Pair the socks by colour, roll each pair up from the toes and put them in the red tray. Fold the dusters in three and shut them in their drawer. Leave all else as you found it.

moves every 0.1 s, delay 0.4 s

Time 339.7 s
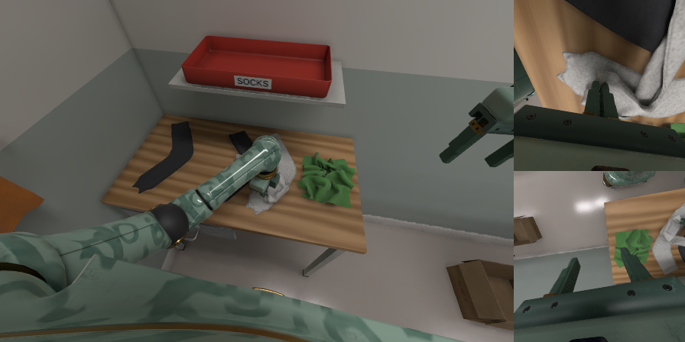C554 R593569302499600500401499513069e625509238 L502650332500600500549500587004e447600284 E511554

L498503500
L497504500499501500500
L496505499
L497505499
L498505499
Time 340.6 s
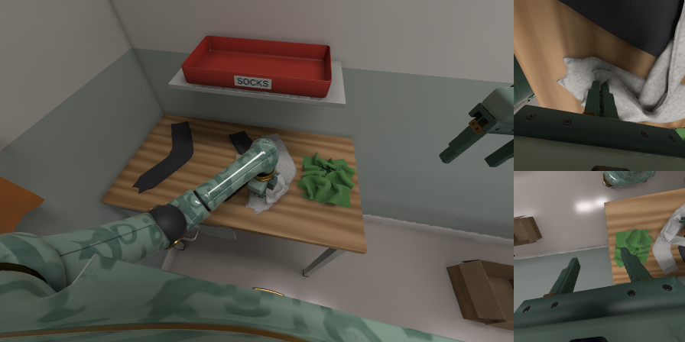C554 R593569302499600500401499513069e625509238 L501653332500600499550501587004e446601284 E511554

L500505499
L500500500
hold
hold
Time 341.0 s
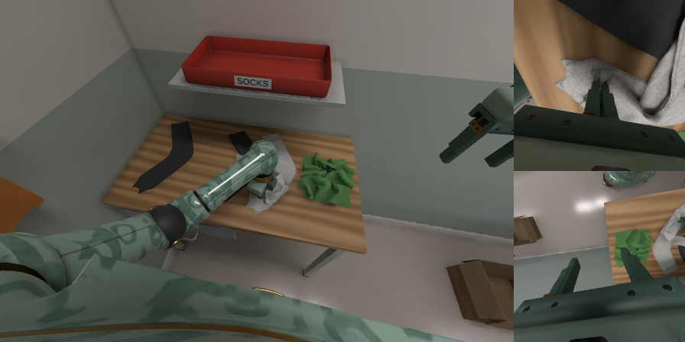C554 R593569302499600500401499513069e625509238 L500655332500600499550500587004e446601284 E511554

hold
hold
hold
L500500499500500500510
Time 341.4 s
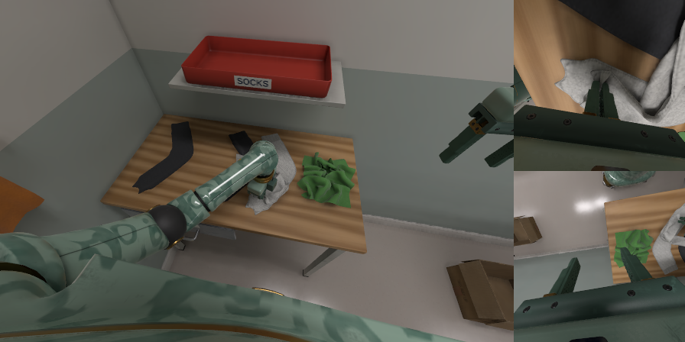C554 R593569302499600500401499513069e625510238 L500655332500600499550501587004e446601284 E511554

L499500499500500500509
L499500499500500500511
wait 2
L500501500
L500501500500500500508
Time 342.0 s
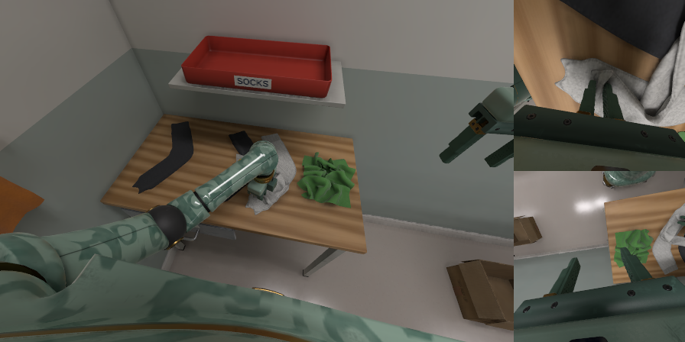C554 R593569302499600500401499513069e625509238 L500655332500600499550500587013e446601284 E511554

L500500500
L500500500500500500507
hold
L500500500500500500506
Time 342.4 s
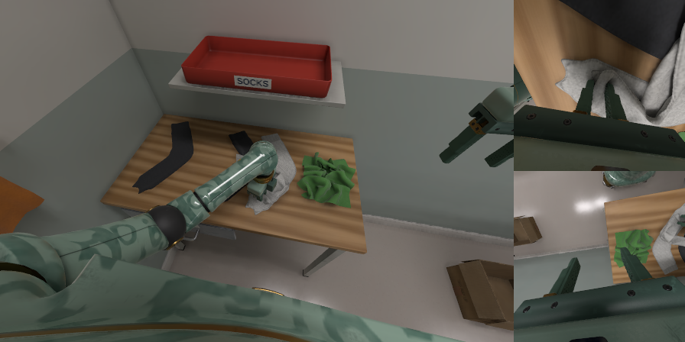C554 R593569302499600500401499513069e625509238 L500655332500600499550500587028e446601284 E511554

hold
L500501500500500500504
hold
hold
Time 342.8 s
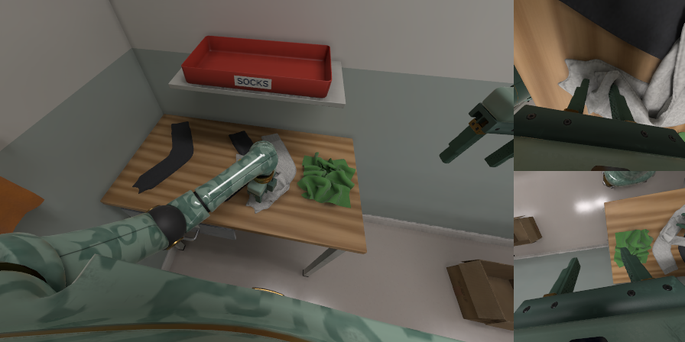C554 R593569302499600500401499513069e625509238 L500655332500600499550500587041e446601284 E511554

hold
hold
hold
hold
L500501500501499500500
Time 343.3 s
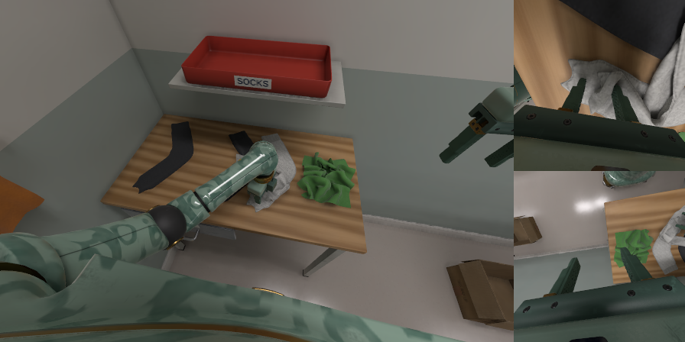C554 R593569302499600500401499513069e625510238 L500655332500600500550500587044e446601284 E511554

L500502500503499499500
L500502500503500498500
hold
L500502500501500500500
L500502500501500500497
hold
L499502499500500500497
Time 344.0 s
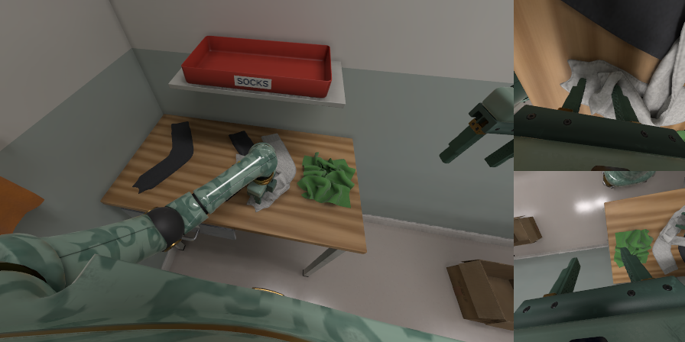C554 R593569302499600500401499513069e625510238 L500656332502600503549497587045e445602283 E511554

hold
L499502499500500499497
L499502499501500499500
L499502500501500500497
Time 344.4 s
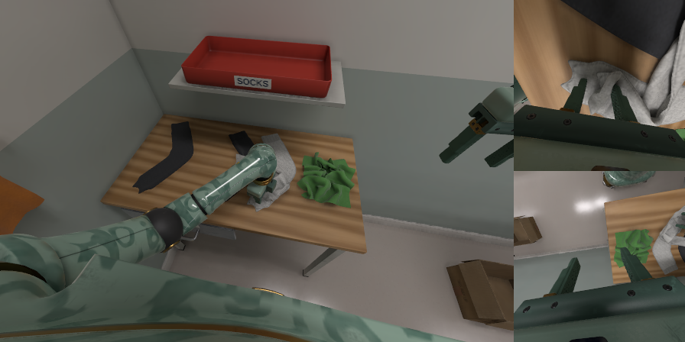C554 R593569302499600500401499513069e625510238 L501656332502600504549496587039e444602283 E511554

L500502500501500500500
L500502500501500500497
L499502500501500499500
L499502499501500499497
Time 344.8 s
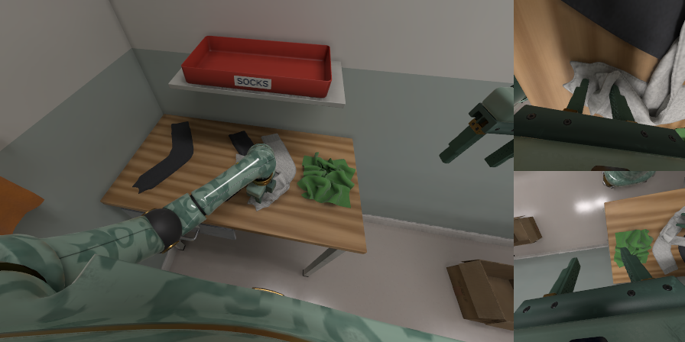C554 R593569302499600500401499513069e625510238 L500656332503600505549495587033e444602283 E511554

hold
L500503500501500500497
hold
L500502500501500499497
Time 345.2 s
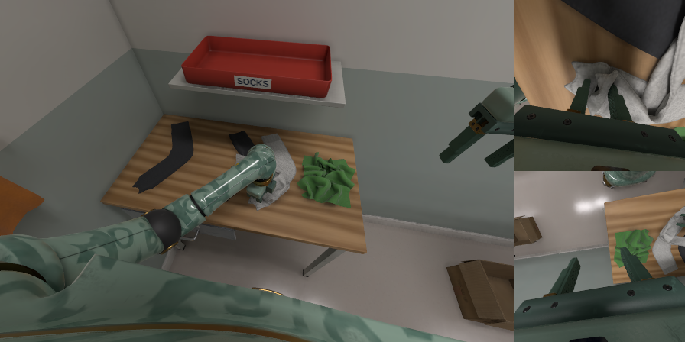C554 R593569302499600500401499513069e625510238 L500656332503600506549493587028e443602282 E511554

hold
L499502499500500500497
hold
L500503500500500500497
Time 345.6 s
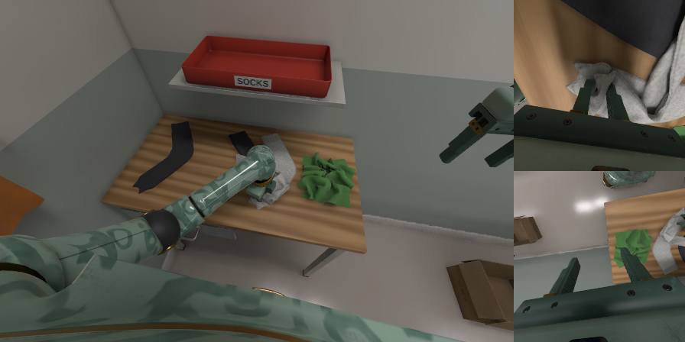C554 R593569302499600500401499513069e625510238 L501656332503600507549492587022e443602282 E511554

hold
L499502499500500500497
hold
L499502499500500500497
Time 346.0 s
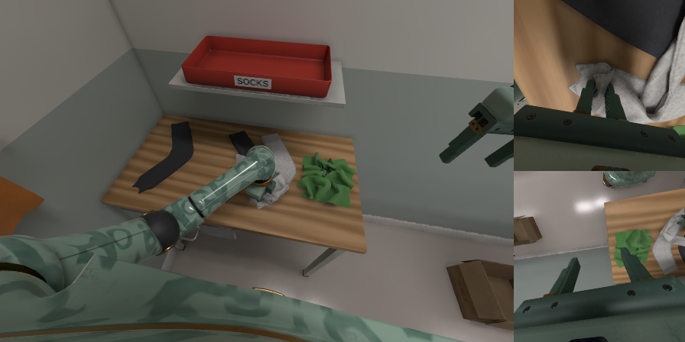C554 R593569302499600500401499513069e625509238 L500656332504600507549492587017e442602282 E511554

L499503499
L499503499500500500497
hold
L499502499500500500497
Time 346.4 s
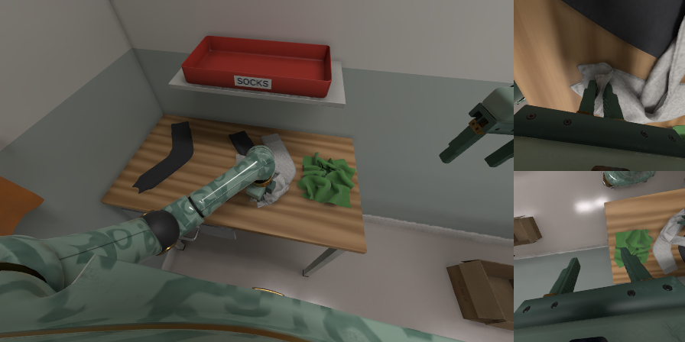C554 R593569302499600500401499513069e625510238 L500656332504600507549492587011e442603282 E511554

hold
L499503499
hold
hold
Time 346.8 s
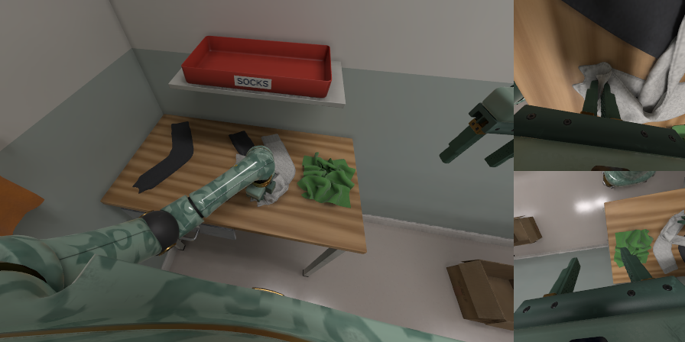C554 R593569302499600500401499513069e625510238 L500656332504600508549491587005e442603282 E511554

L499503499499500501509
hold
hold
hold
hold
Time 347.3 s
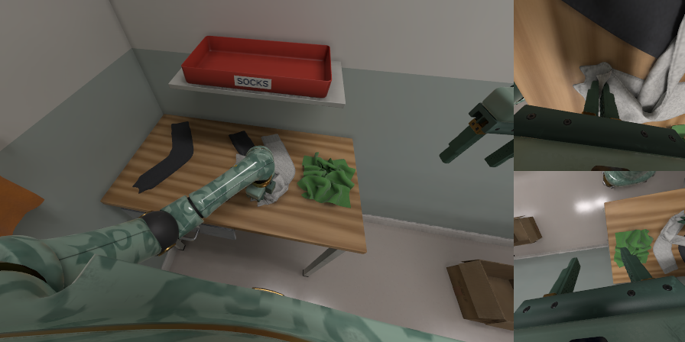C554 R593569302499600500401499513069e625510238 L500656332504600508549491587006e442603282 E511554

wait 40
L500499500500500500500
L500494501501500499500
L500488502
L500483503502500499500
L501477504502501499500
L501473504502500499500
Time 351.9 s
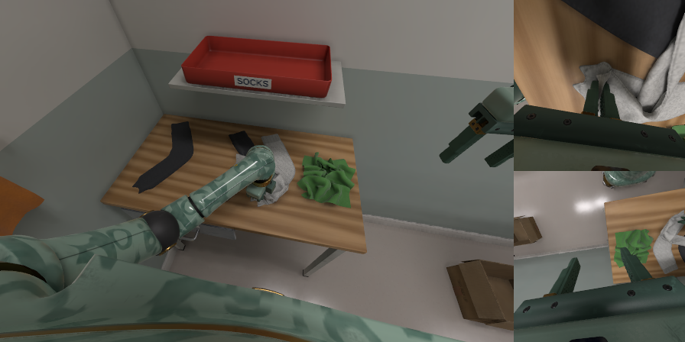C554 R593569302499600500401499513069e625509238 L501655332504600508549491587006e442603282 E511554

L502470505503500499500
L502467505503500498500
L501465504503500498500
L501465504504500498500
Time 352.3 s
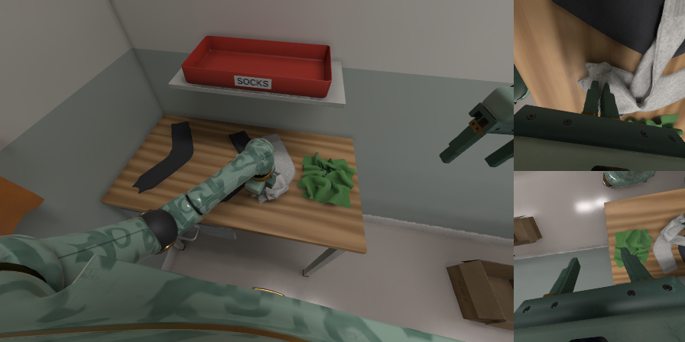C554 R593569302499600500401499513069e625509238 L501646334506599511549488586006e442602283 E511554

L501465505504500498500
L500465505504500498500
L498465505505500498500
L498465505505500497500
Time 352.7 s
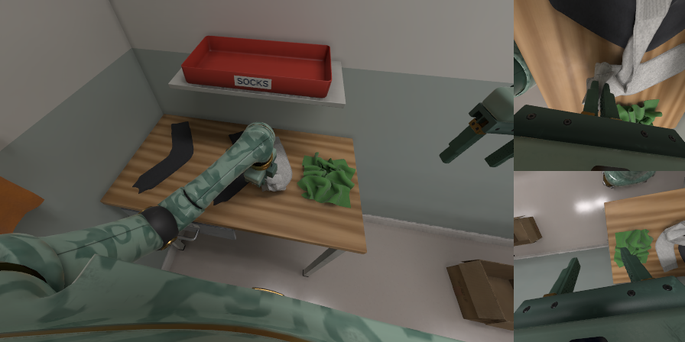C554 R593569302499600500401499513069e625509238 L501631336509598516548481585006e443601284 E511554

L498465505505500497500
L497464504505500498500e494488517
L497464504505500498500e483480526
L497465504504500497500e476474531
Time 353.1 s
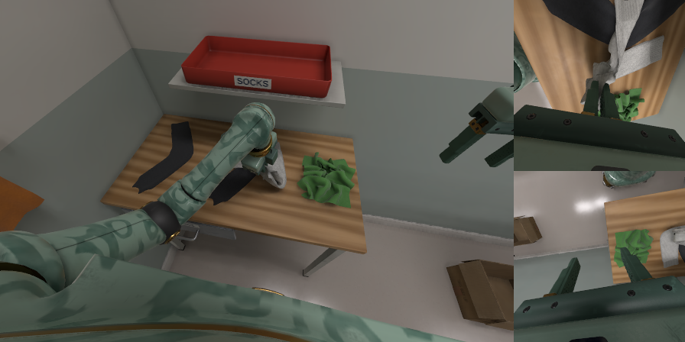C554 R593569302499600500401499513069e625509238 L501616338513596523548474584006e444599287 E511554

L497465503503500497500e475468532
L497465501503500498500e475464532
L497465500502501499500e477459530
L497465499501501499500e479455528
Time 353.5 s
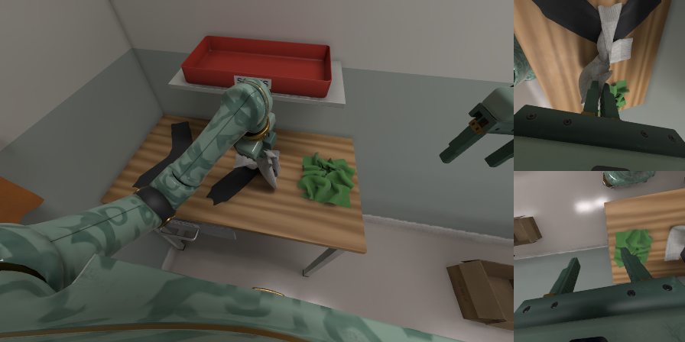C554 R593569302499600500401499513069e625510238 L500601340517594530546465582006e438592296 E511554

L497465499501500499500e482455524
L496465499
L497465498500500499500e489459516
L497465497501500499500e490460513
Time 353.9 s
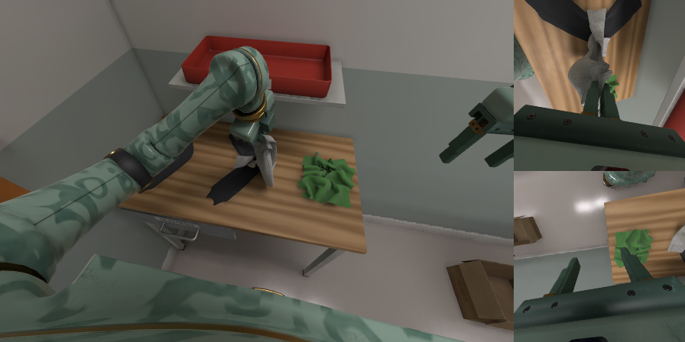C554 R593569302499600500401499513069e625510238 L499586340519592534546461580006e429575309 E511554

L497468497
L497471497500500499500
L498475497500500499500
L498480497
